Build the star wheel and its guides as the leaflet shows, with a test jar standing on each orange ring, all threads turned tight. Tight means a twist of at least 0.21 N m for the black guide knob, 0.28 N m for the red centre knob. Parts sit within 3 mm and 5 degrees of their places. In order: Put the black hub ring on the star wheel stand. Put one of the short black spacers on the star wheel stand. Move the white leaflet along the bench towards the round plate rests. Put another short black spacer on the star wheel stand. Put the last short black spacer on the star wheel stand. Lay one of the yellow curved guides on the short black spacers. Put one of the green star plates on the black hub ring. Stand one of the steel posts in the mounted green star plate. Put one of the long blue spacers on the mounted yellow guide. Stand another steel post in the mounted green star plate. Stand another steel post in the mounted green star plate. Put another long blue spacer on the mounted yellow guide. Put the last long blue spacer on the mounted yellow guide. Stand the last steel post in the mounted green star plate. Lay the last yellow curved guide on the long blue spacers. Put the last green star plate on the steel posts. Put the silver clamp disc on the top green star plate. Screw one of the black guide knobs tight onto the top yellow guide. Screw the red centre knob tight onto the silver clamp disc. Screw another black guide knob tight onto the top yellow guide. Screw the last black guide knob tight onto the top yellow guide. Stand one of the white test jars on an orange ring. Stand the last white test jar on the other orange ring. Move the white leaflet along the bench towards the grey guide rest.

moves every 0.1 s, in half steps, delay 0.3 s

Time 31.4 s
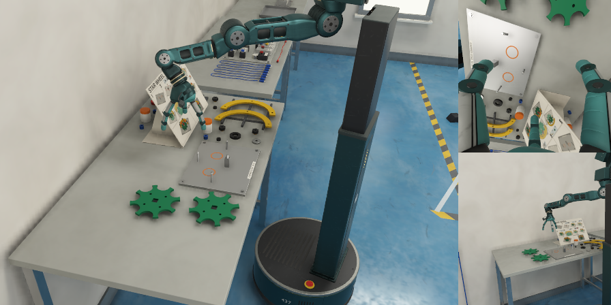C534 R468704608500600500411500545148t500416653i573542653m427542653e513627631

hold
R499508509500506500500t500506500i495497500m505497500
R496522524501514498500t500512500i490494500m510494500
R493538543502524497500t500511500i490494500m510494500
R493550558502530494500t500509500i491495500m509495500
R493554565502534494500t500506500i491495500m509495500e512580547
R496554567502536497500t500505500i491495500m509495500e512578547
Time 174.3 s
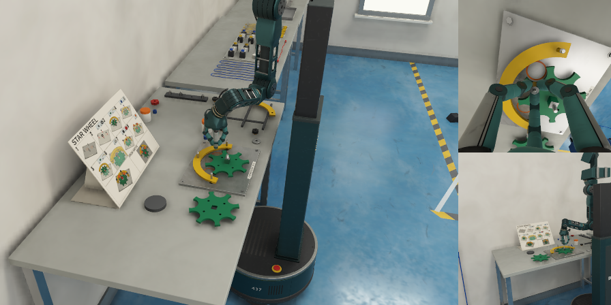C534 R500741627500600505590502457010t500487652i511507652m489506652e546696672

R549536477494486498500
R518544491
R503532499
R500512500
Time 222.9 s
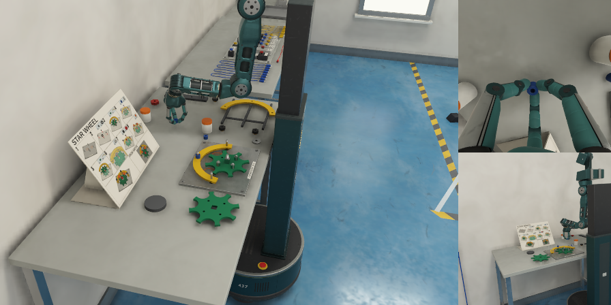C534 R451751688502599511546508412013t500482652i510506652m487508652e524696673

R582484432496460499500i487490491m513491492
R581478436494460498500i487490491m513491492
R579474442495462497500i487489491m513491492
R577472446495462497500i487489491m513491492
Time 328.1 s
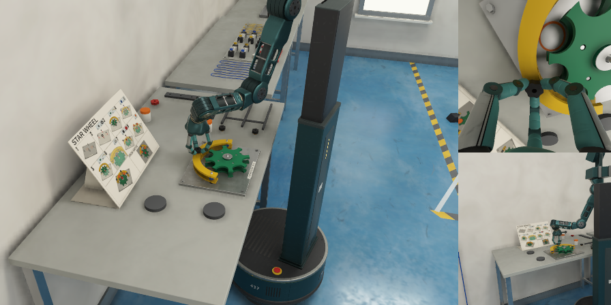C534 R479744620500600500537501407022t500480652i516510651m484509651e534689648

R500496500i482488489m518487488
R500496500500500500500i482488489m518487488
Ri482488489m518487488
Ri482488489m518487488
Ri483487489m518487488
Ri483487489m518487488
Rt500509496i491493495m509493495
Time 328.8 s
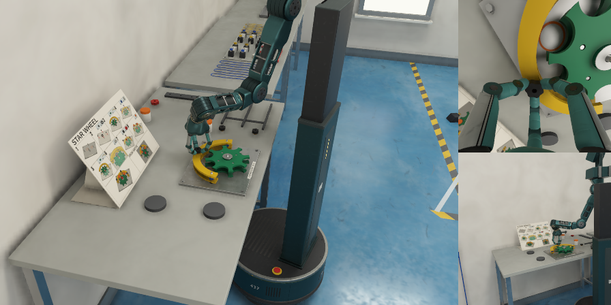C534 R479744620500600500537500407022t500480652i517510651m484509651e534689648

R500496500500500500500t500499500i499500500m501500500
R500496500500498500500i501500500m499500500
Rt500499500i501501500m499501500
R502500501500474500500t500499499i501501499m498501499
R502500501500432500500t500498499i502501499m498501499
R502500501500402500500t500495500i505503500m495503500
R502500501500392500500t500494501i505503501m495503501
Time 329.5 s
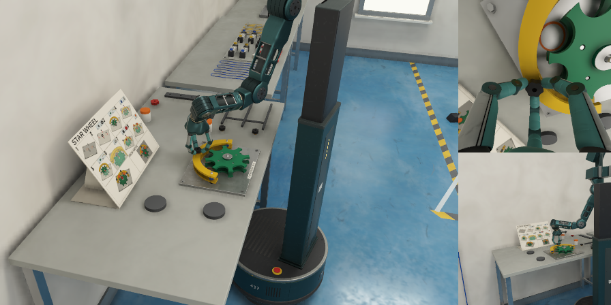C534 R479743620500600500539500408027t500478652i519511652m482510652e534689648

R502500501500390500500i504502501
R501500503500388500500t500498501
R499500502499388502500
R499500502499390502500t500501500
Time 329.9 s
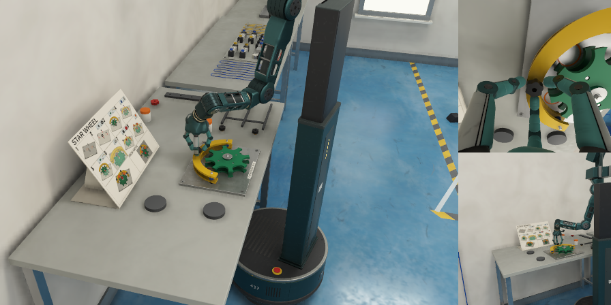C534 R479744620500600500589500455037t500472652i523514652m477513652e542693655

R499500502499414502500
R497500501499456502500
R500500500
hold
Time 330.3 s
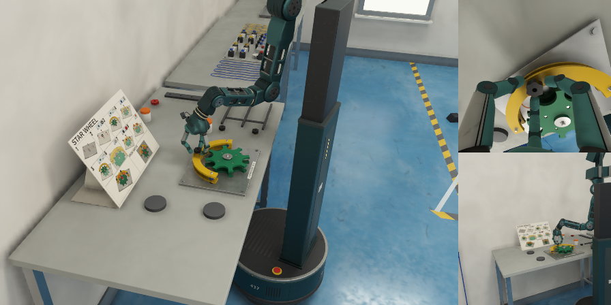C534 R479744620500600500595500531040t500471653i525514652m476514652e549695663

hold
hold
hold
R501502503
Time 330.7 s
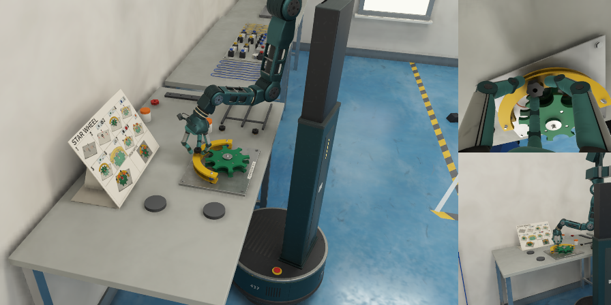C534 R479744620499600500591501542039t500472653i525514652m476514652e549696664

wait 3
Rt500505500i496498500m504498500
R500500500500502500500
R500500500500504500500t500505500
Rt500505500i496498500m504498500
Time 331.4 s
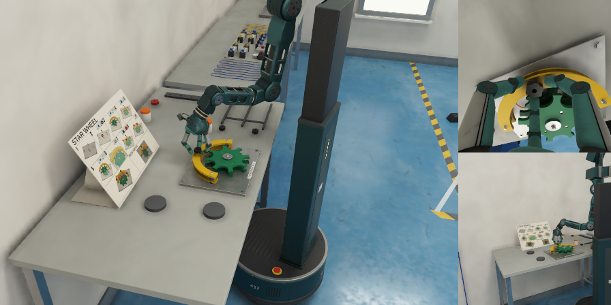C534 R479744620499600500591501541039t500472653i525514652m476514652e550696664

R500500500500502500500t500505500i496498500m504498500
R500500500500510500500t500500499
R502500501501544498500t500502499i499500500m501500500
R502500501501582498500t500509497i492495496m509495496
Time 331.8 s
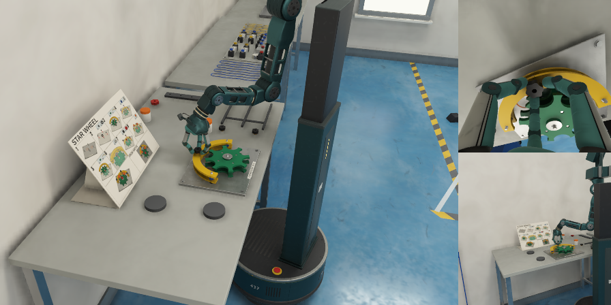C534 R479744620499600500592501540030t500477653i521512652m480511652e549696664

R500500500500602500500t500517493i484491491m517490491
R498500499500600500500t500520491i481489489m521488488
R500498500502566501500t500516492i485491492m517490490
R500498500t500514494i487492493m515491491
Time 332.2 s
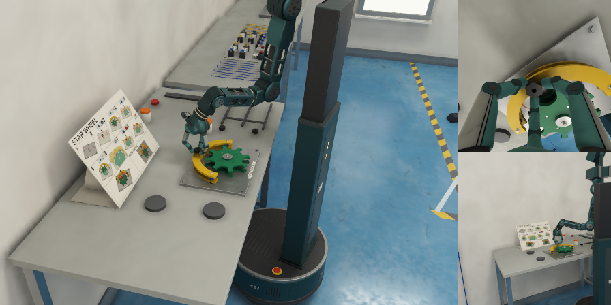C534 R479744620500600500599500511027t500477653i518511652m481511653e548695662

Rt500515493i484491492m517489490
Rt500517492i482489490m519488489
Rt500518491i481489489m520488488
Rm520488488
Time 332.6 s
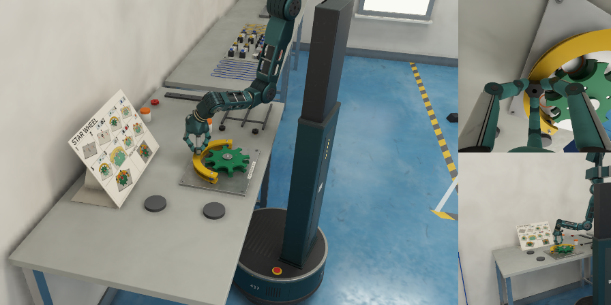C534 R479744620500600501593500464022t500481652i517510651m483510651e544694657

Rm520488487
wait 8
R502498501500548500500
R502498501498594499500m520487488
R500498500500614500500
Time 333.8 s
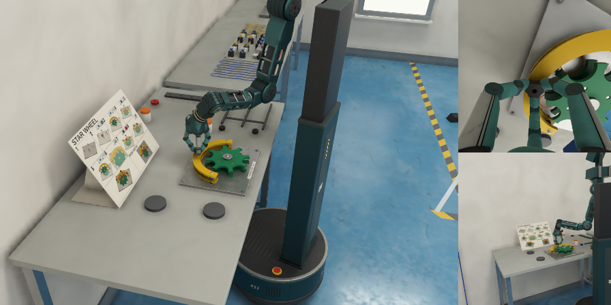C534 R479744620500600501593500464021t500481652i517510651m484509651e544694657

R500498500500608500500m520487488
R502498501502570501500m520487488
Rm519487488
R500498500500506500500m520487487
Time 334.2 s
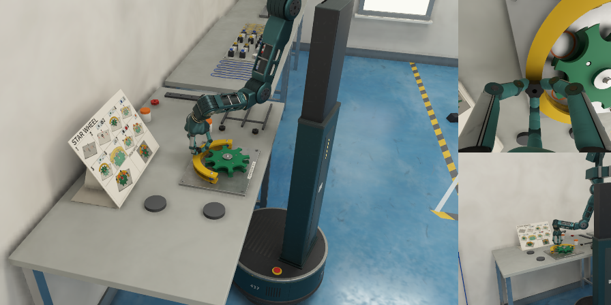C534 R479744620500600500556500417021t500481652i516510651m484509651e538691651

Rm520487487
Rt500513493i486491492m515490491
Rt500505498i495497498m505496498
Rt500499500i501500500m499500500
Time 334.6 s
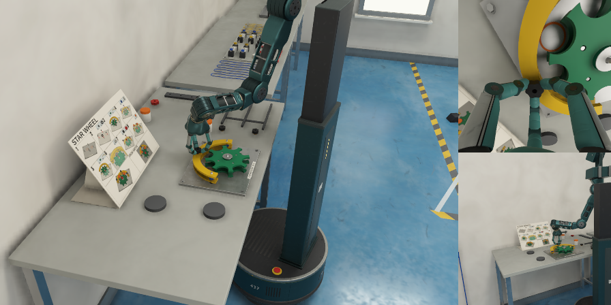C534 R479744620500600500538500408021t500481652i516510651m484509651e535689648

Rt500499500
Rt500498500i501501500m499501500
Rt500498500i501501500m498501500
Rt500494500i505503500m495503500
Rt500489500i511506500m490506500
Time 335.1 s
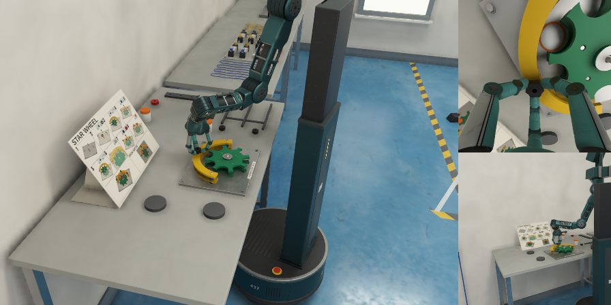C534 R479744620500600500537500407025t500479652i518511652m482510652e534689648

Rt500484500i515509501m486508500
Rt500483500i516509501m485509500
hold
hold
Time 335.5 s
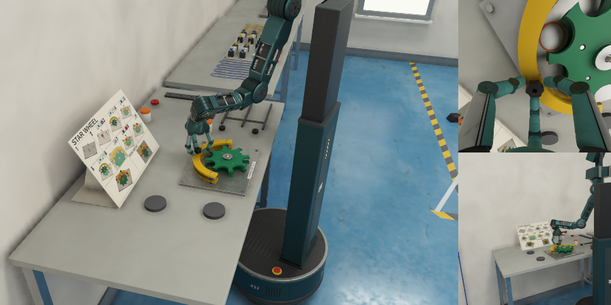C534 R479744620500600500537500407042t500470652i525515652m475514652e534689648

Ri502501500
hold
hold
hold
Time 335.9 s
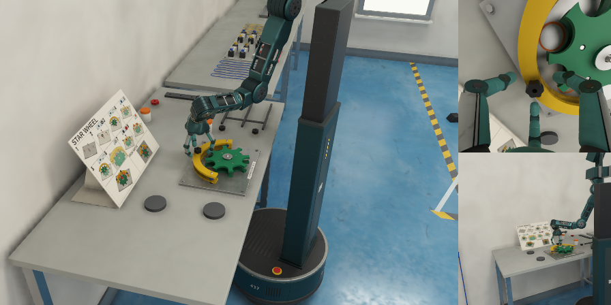C534 R479744620500600500537500407071t500456652i538522652m462522652e534689648

R501496503
R498480511499498502500
R492468526495494504500
R494472556494494506500
R501484585
R518496596500500500500
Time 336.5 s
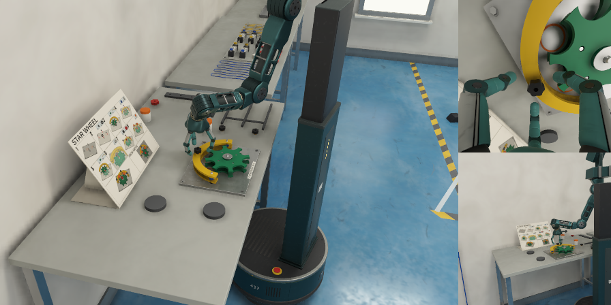C534 R479741621499600499538500407071t500456652i538522652m462522652e535690649

R534504590502504497500
R538506569505506496500
R534502547505506496500
R519500522
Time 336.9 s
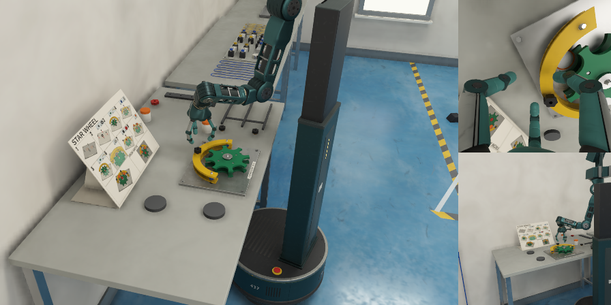C534 R480738638498600497540498408071t500456652i538522652m462522652e541693658

hold
R499500502501500498500
hold
R500500500
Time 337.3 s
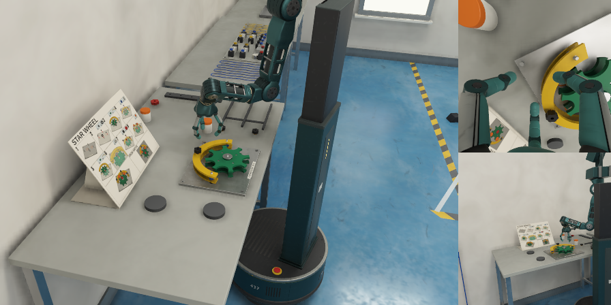C534 R486739647500600499537499407071t500456652i538522652m462522652e548695664

hold
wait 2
R498500499
hold
hold
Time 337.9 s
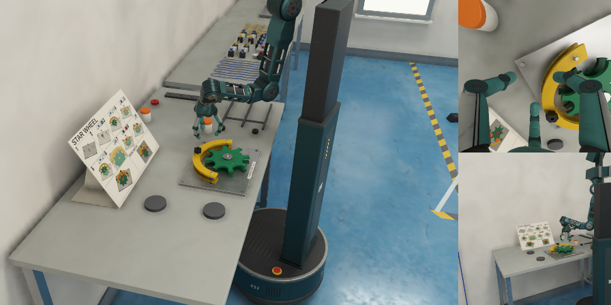C534 R486739647500600500537499407071t500456652i538522652m462522652e548695664

hold
B504500504
B516500516
B532501532
B546502547
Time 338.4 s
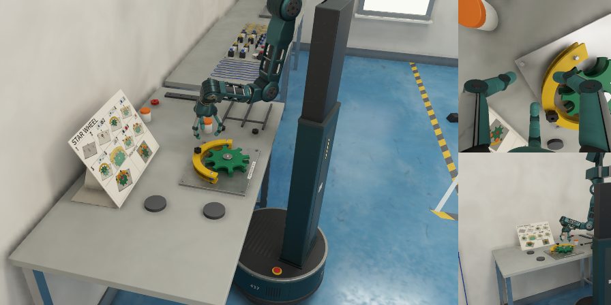C534 R486739647500600500537499407071t500456652i538522652m462522652e547695664

R489504502 B553503553
B553502552
B546502544
B532501532
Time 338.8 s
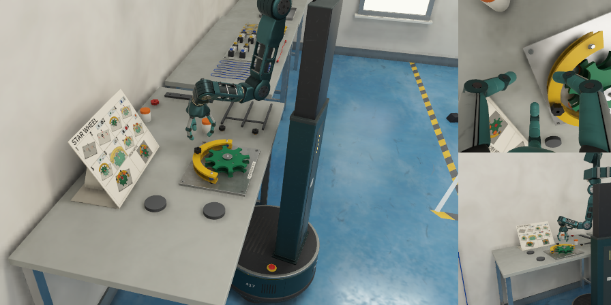C534 R476739644500600500546500411071t500456652i538522652m462522652e537695666

B515500516
R510496499
hold
hold
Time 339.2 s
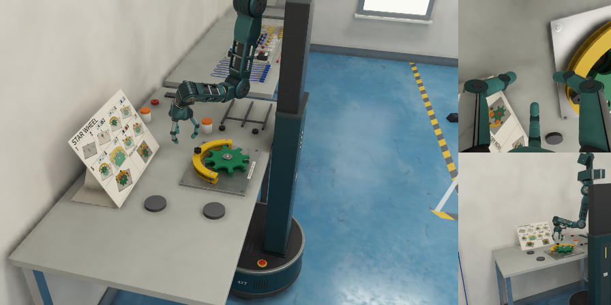C534 R461739639501600500556499417071t500456652i538522652m462522652e519695669

hold
hold
hold
hold
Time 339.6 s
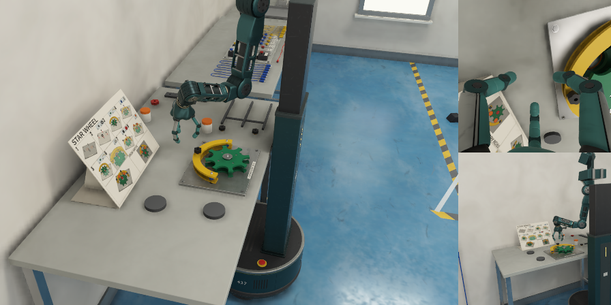C534 R463739639500600500556500417071t500456652i538522652m462522652e519695669

hold
hold
hold
R486500522500502500500
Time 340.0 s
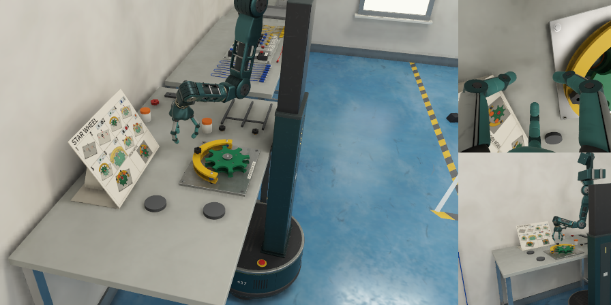C534 R462739639501600500556499417071t500456652i538522652m462522652e519695669

R474500545500504500500
R465500570501506498500
R459500586503506499500
R454500594502506501500
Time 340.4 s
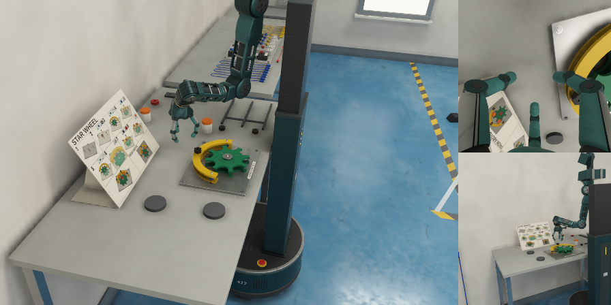C534 R460739642501600500555499417071t500456652i538522652m462522652e519695669

R452498598502506501500
R452498598502508501500
R452498598503508502500
R454498597503506502500
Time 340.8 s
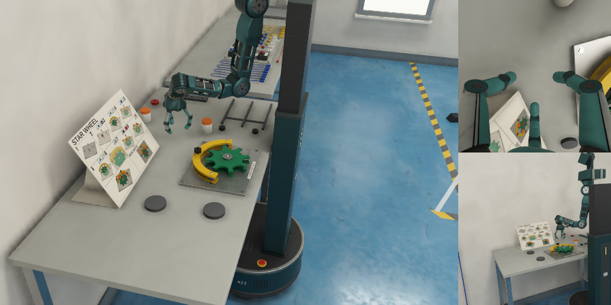C534 R452739660501600500551499414071t500456652i538522652m462522652e518696673

R456498598503506502500
R455496600502506504500
R457496601501506503500
R457496601501506503500
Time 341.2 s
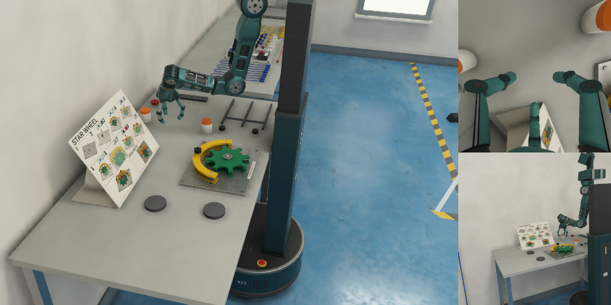C534 R442738680501600501547500412071t500456652i538522652m462522652e514695676

R459498600502506504500
R459498600502504504500
R461500599502504504500
R462500600501504506500
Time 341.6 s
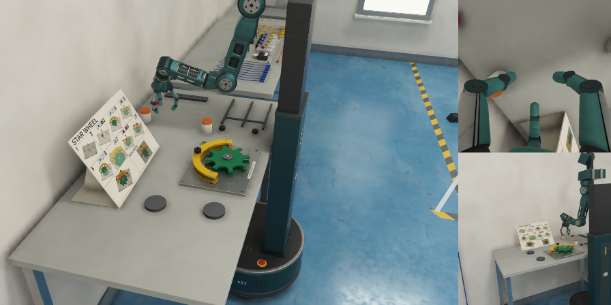C534 R433738702499600501543501410071t500456652i538522652m462522652e507693680

R464502601501504506500
R463506603501504506500
R462510600501504506500
R465518595500504507500
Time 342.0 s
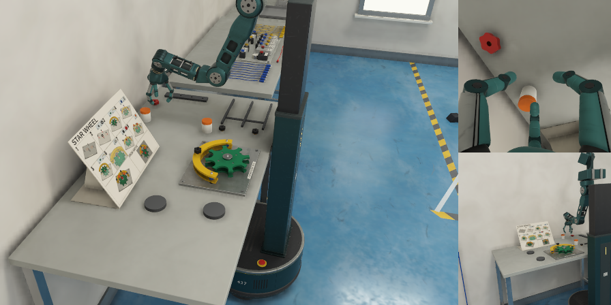C534 R425738723497600501540502408071t500456652i538522652m462522652e498690687

R471526584500504507500
R481534557
R490534529
R498524511
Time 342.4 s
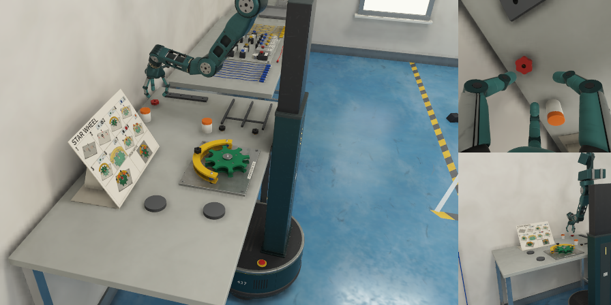C534 R417741743493600501537503407071t500456652i538522652m462522652e488684697

hold
hold
hold
R499518497t500505500i496497500m504498500
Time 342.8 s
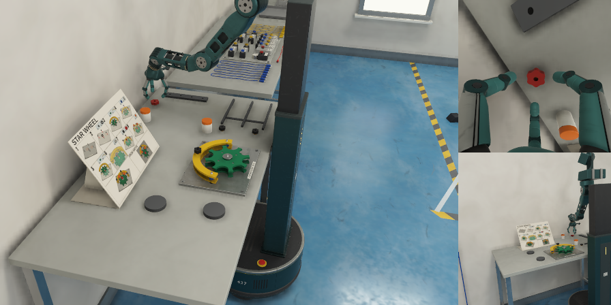C534 R415747750492600501537504407071t500456652i538522652m462522652e484680702

R498534496
R498536496t500505500i496497500
R498530499t500505500i496497500m504498500
R500528500t500505500i496497500m504498500
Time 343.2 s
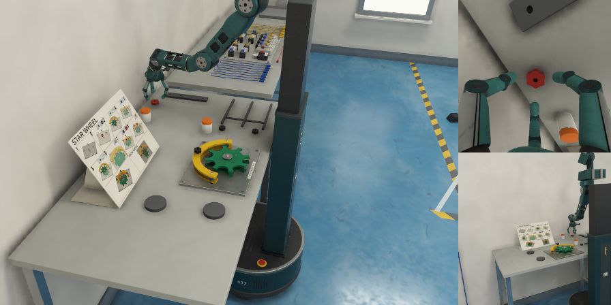C534 R415749749492600501537504407067t500458652i537521653m464521652e484680702

R500524500m504498500
R500516500t500505499i494497499m505497499
Rt500501500i499499500m501499500
Rt500499500
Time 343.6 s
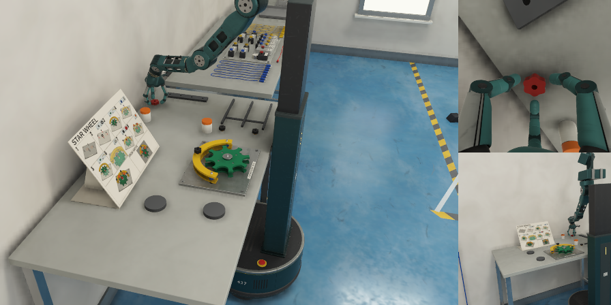C534 R415756749492600501537504407056t500464652i532518653m468518652e482678703

hold
Rt500502500i498499500m501499500
Rt500505500i496498500m503498500
hold
Rt500504500i496498500m503498500
Rt500504500i496498500m503498500
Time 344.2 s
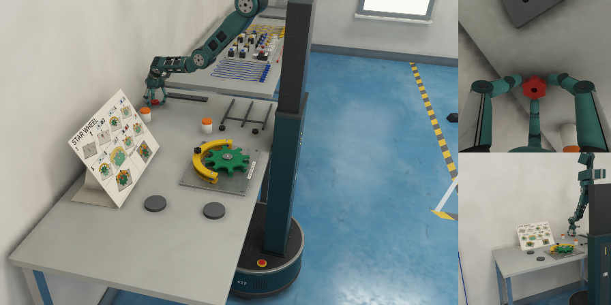C534 R415757749492600501537504407052t500466652i529517652m470517652e481677704

Rt500505500i496498500m503498500
Rt500499500i501500500m503498501
Rt500501499i499499499m499500500
Rt500509496i488493495m509495496
Rt500517493i479488490m518490491
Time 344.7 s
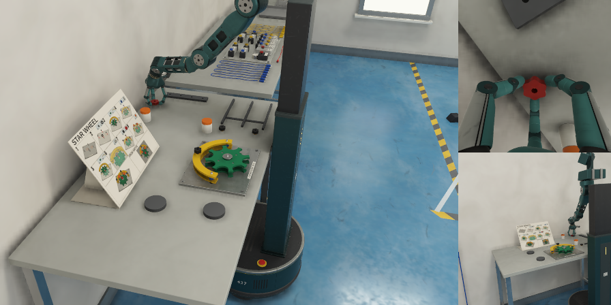C534 R415757749492600501537504407041t500472653i525514653m475515652e481677704

Rt500523491i472484485m526485486
hold
Rt500521491
Rt500518492i476486487m522487489
